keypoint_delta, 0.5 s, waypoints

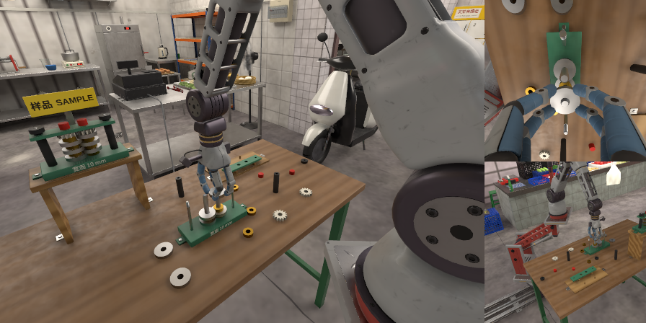R -81 402 554, 1 100 0, -64 0 77, 24, tips 19 -20 146, 18 20 146, -18 23 146, -18 -24 146. Base. Camera 516, -1 49 87, 100 2 0

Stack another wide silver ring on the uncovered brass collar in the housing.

R500544500490501512509501488t499514494i500478491m500474490r500526490
